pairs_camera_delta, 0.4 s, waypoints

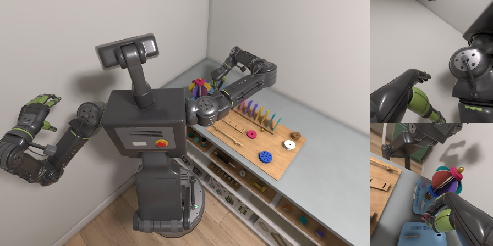R 201 -218 1151, 1 61 79, -92 32 -23, 1, tips 15 38 124, 24 53 125, 7 55 125, -10 40 63, -22 40 57. L -482 -33 692, -11 -10 99, -15 99 8, 96, tips 15 12 123, 21 -106 124, 4 -106 125, -13 -107 122, -28 -104 102. Base. Camera 879, -4 -61 -79

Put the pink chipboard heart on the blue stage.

R: position x=-31 y=-54 z=+44 rotation rx=-0.4 ry=-10.5 rz=-13.8 grip=-1 thumb thumb_x=+0 thumb_y=+3 thumb_z=+0 index index_x=+0 index_y=-2 index_z=-1 middle middle_x=+0 middle_y=-1 middle_z=+0 ring ring_x=+0 ring_y=+0 ring_z=+1 little little_x=+1 little_y=-1 little_z=+1 | L: position x=+0 y=-1 z=+1 rotation rx=-0.5 ry=+0.0 rz=+0.3 | base forward=+0 left=+0 turn_left=+0.0
